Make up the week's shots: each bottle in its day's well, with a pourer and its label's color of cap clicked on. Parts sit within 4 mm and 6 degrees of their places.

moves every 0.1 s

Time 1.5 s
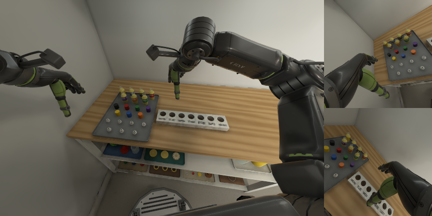C545 R516563350500600500484500599096t515488623i521606624m504606625r487607622l472604602e593536318 L427560324500600500516500401096t515512623i521394624m504394625r487393622l472396602e375544259

R501499499 L501499499
B501498495
B503492481
B505484463
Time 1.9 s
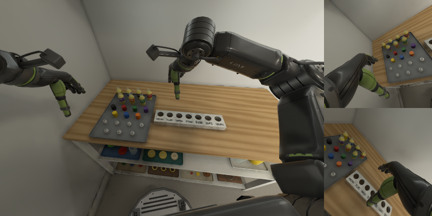C544 R516562350501600501484500599096t515488623i521606624m504606625r487607622l472604602e592536319 L427560324501600500516500401096t515512623i521394624m504394625r487393622l472396602e375544258

B506477448
B507474440
B508473438
B507475443
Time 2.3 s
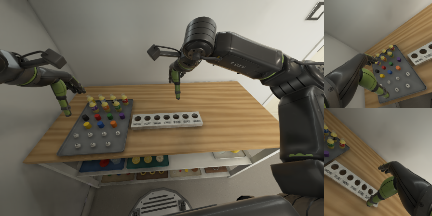C545 R516563349500600500484500599096t515488623i521606624m504606625r487607622l472604602e590536318 L427560324500600500516500401096t515512623i521394624m504394625r487393622l472396602e373544256

B505480455
B504487470
hold
hold
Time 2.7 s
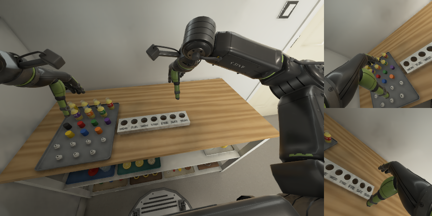C545 R516563349500600500484500599096t515488623i521606624m504606625r487607622l472604602e592536317 L426559324500600500516500401096t515512623i521394624m504394625r487393622l472396602e374544259

hold
hold
hold
hold
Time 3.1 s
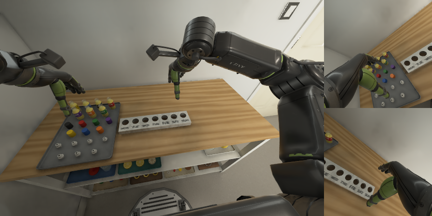C545 R516563350500600500484500599096t515488623i521606624m504606625r487607622l472604602e593536318 L427560324500600500516500401096t515512623i521394624m504394625r487393622l472396602e376544259

hold
hold
hold
hold
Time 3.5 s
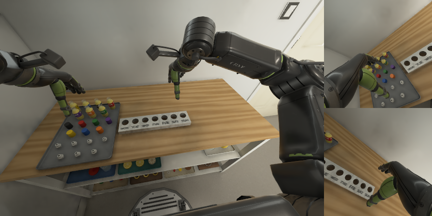C545 R516563350500600500484500599096t515488623i521606624m504606625r487607622l472604602e593536318 L427560324500600500516500401096t515512623i521394624m504394625r487393622l472396602e375544259

R501496499 L501500499
R501492499e500493500 Le499496498
R501487499e500488500 Le498492496
R500484499e500484500 Le498490495
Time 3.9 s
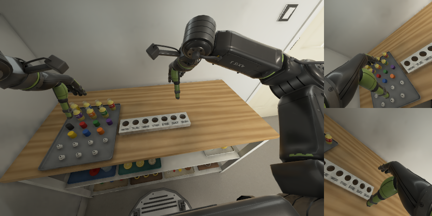C545 R516562350500600500484500599096t515488623i521606624m504606625r487607622l472604602e593537317 L427563324500600500517500401096t515512623i521394624m504394625r487393622l472396602e375545258

R501483499e500484500 Le498491495
R501481499e500483500 Le498490495
R501481499e500483500 Le498490495
R501483499e500484501 L501499499e498490496
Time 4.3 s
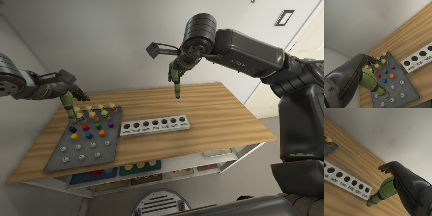C545 R516561349500600500484500599096t515488623i521606624m504606625r487607622l472604602e593536317 L427570324500600500516500401096t515512623i521394624m504394625r487393622l472396602e374548256

R501486499e500486501 Le498489496
R501491499e500489500 L501498499
R501496499
hold
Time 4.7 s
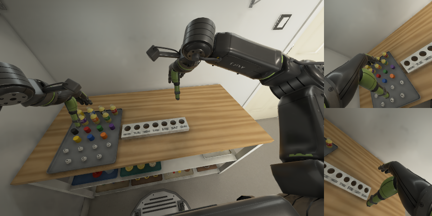C545 R516563349500600500484500599096t515488623i521606624m504606625r487607622l472604602e593536317 L427575324500600500516500401096t515512623i521394624m504394625r487393622l472396602e374549255

hold
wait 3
Lr500504501
Li501500500m501500500r500524499l501512505
Li502500500m502500500r501558481l504543504
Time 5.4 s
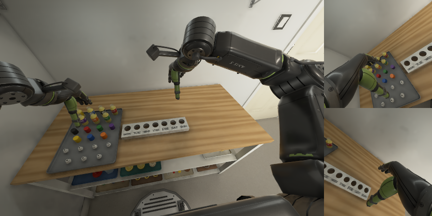C545 R516563349500600500484500599096t515488623i521606624m504606625r487607622l472604602e593536317 L427574324500600500516500401096t515512623i521394624m504394625r488400622l472398603e374549255

Lr502560455l507563481
Li502500500r503540449l506551456
Ll503524456
Ll500502474
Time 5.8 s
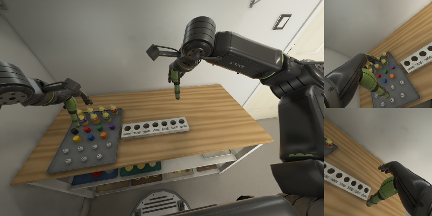C545 R516563349500600500484500599096t515488623i521606624m504606625r487607622l472604602e593536317 L427574324500600500516500401096t515512623i523395624m506394625r490460576l479462576e374549255

Ll500500494
R505498500 L500501503r500499496l500499497
R517497502 L499508513500502500500
R528497504 L498515524500505500500r500500498l501500498
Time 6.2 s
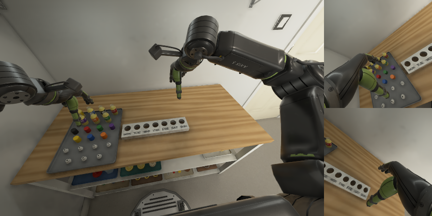C545 R518562350500600500484500599096t515488623i521606624m504606625r487607622l472604602e596536316 L427575326500600500516500401096t515512623i524395624m506394625r490460567l478461561e374550256

R535497505 L497521534500507500500l501500499
R537497505 L497525541501507500500t500492501i500511501m500508500
R537496504 L496527543501507501500t500488501i500515501m500512500r500499500
R537496504 L495527543501508501500t500488501i500514500m500512500
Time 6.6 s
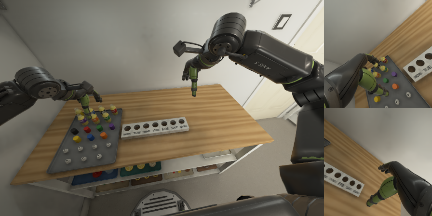C545 R534561352500600500484500599096t515488623i521606624m504606625r487607622l472604602e607539308 L424586344500600500505499400088t515505624i524405626m506401625r490460566l479461560e377555263

R537496505 L495526542501508500500t500488500i500511500m500512500e512508522
R536496505 L495527542501507500500t500487500i500512500m500512500
R537496504 L495526543501507500500t500487500i500513500m500512500
R536497505 L496526542501508500500t500488500i500512500m500512500
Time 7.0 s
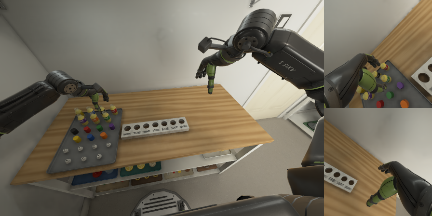C545 R550560355500600500484500599096t515488623i521606624m504606625r487607622l472604602e617542300 L422598363500600499493499400058t515490624i524420625m506415625r490460566l479461560e383559273

R537497505 L496526542501508500500t500489500i500511500m500512500
R536496505 L496524539501507500500t500490500i500505500m500512500
R536496505 L496519530501505500500t500492500i500505500m500505500
R536496504 L497512520501503500500t500498500m500505500
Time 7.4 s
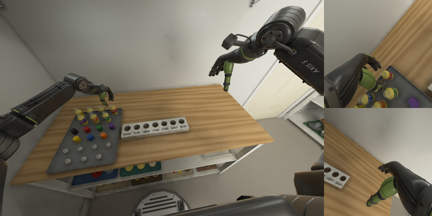C545 R566559357500600500484500599096t515488623i521606624m504606625r487607622l472604602e623544291 L420608379500600499483499401034t515478624i524429625m506429625r490459566l479461560e392564284

R536496503 Lt500497500i500502500
R534496504 L500500501t500496499i500503499m500504499r500500499
R530496504 Lt500499500i499500500m500501500
R523497503 Lt500499500i500499500
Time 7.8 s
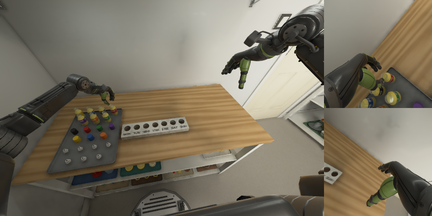C545 R580558360500600500484500599096t515488623i521606624m504606625r487607622l472604602e627545285 L419610382500600500482500402027t515475624i524432625m506432625r490460566l479461560e393565286

R512498501
hold
hold
hold
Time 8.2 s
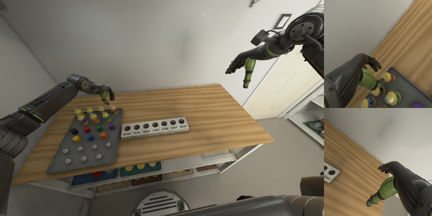C545 R584558360500600500484500599096t515488623i521606624m504606625r487607622l472604602e628546283 L419610382500600500482500402029t515475624i524431625m506432625r490460566l479461560e393565285

hold
L499498499i500501500
R498497498 L499497499
hold
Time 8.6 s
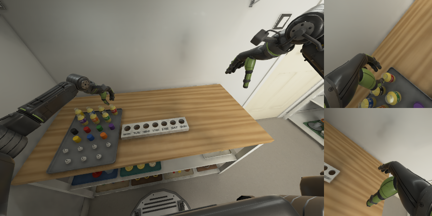C545 R584557360501600500484500599096t515488623i521606624m504606625r487607622l472604602e628545283 L419610382500600500482500402028t515475624i524431625m506432625r490460566l479461560e393565286

hold
L499499498
hold
L499501499
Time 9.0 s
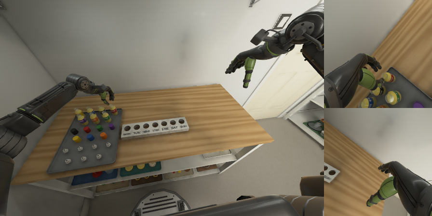C545 R583557360501600500484500599096t515488623i521606624m504606625r487607622l472604602e628545284 L419609382500600500482500402028t515475624i524432625m506432625r490460566l479461560e393565285

L499508499
L499515500
L499516500
L499513499t500495500i500505500m500505500
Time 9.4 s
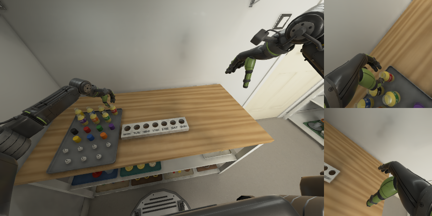C545 R583557360501600500484500599096t515488623i521606624m504606625r487607622l472604602e628545284 L419615382500600500482500402028t515475624i524432625m506432625r490460566l479461560e394567285

L499512498
L500510499i500505500m500505500
L500505499t500496500i500505500m500505500
Lt500496500i500505500m500505500
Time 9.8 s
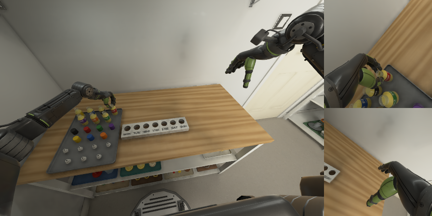C545 R583557360501600500484500599096t515488623i521606624m504606625r487607622l472604602e628545284 L419619382500600500482500402017t515470624i524438626m506438626r490460566l479461560e394569285

Lt500500499i500501500m500501500
Lt501492497i499503498m500502498r500500499l500500499
Lt501484495i499506498m500505497r500500497l500500497
Lt502480494i498509497m500508496
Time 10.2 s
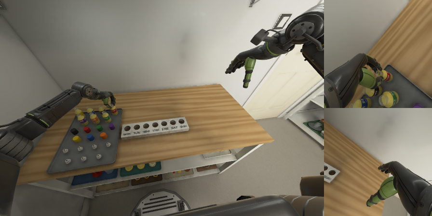C545 R583557360501600500484500599096t515488623i521606624m504606625r487607622l472604602e628545284 L419619382500600500482500402015t515469624i524438625m506439625r490460565l479461558e394569285

Lr500500497l501500497
Lt501485496r500500497l501499498
L501497498t501487496i499508497l501499498
L504488494m500507497r500500497l500500498e496492498
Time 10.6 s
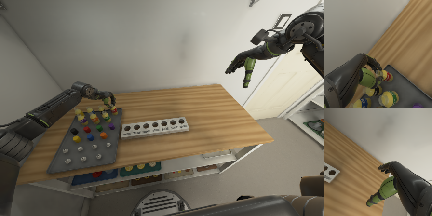C545 R583557360501600500484500599096t515488623i521606624m504606625r487607622l472604602e628545284 L419619381500600500482500402014t515468624i524439625m506439625r491460561l479460555e394569285

L509480489l500500498
L518480478t501486495m500508497r499500497l500500498
L527486468500499500500l500499498
L530489463t502483494i498509497r499499498
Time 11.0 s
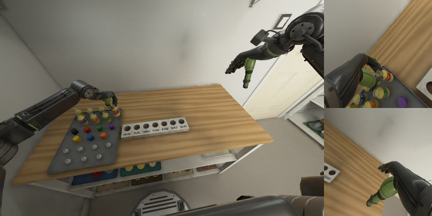C545 R583557360501600500484500599096t515488623i521606624m504606625r487607622l472604602e628545283 L428612371500600500483500401014t515468624i524439625m506439625r490460558l479460552e389566281

L531490463500499500500t502481494i498510497m499510496l500499499
L531491463500499500500t502480493i498511496l500499499
L531491463500499500500r500499499
L529491465499499499500e497497497
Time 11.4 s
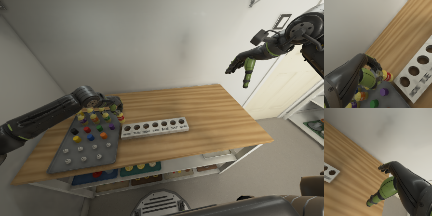C545 R583557360501600500484500599096t515488623i521606624m504606625r487607622l472604602e628545284 L442609356500600501485501401013t515467624i524439625m506439625r490459557l478459551e386566276

L527492468499499499500e499496500
L520498476500499500500r500498499
L512504485
L505505493
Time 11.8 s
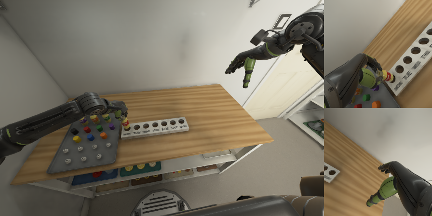C545 R583557360501600500484500599096t515488623i521606624m504606625r487607622l472604602e627545284 L450609347500600501486501401013t515467624i524439625m506440625r490457556l478458551e385566276

hold
hold
hold
L500503497501500501500
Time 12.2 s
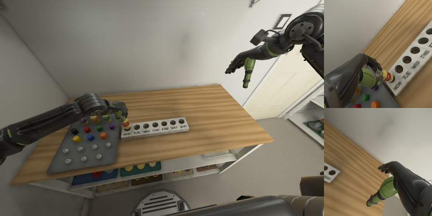C545 R583557360501600500484500599096t515488623i521606624m504606625r487607622l472604602e627545284 L450609347500600501486501401013t515467624i524439625m506440625r490457556l478458551e385566276

L501507496503500503500
L500509496
L500508498
L499509499501500500500
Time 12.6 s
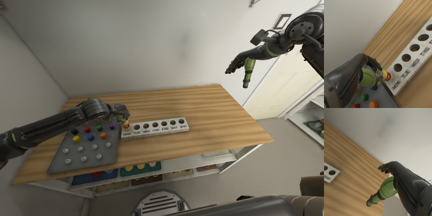C545 R583557360501600500484500599096t515488623i521606624m504606625r487607622l472604602e627545284 L450614346497600503486503401013t515467624i524439625m506440625r490457556l478458551e386568276

L499511499
L499511498
L500509499
L500506499
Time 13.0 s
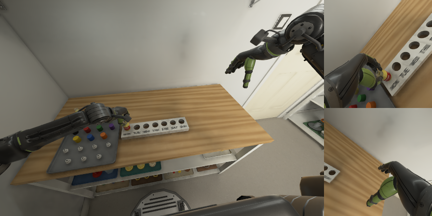C545 R583557360501600500484500599096t515488623i521606624m504606625r487607622l472604602e627545284 L450618346497600504486503401013t515467624i524439625m506440625r490457556l478458551e386571275

hold
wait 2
L499498499t501490497i499506498m500505498
L499497499t499500500i500501500m500501500
Lt500502500i500498500m500498500
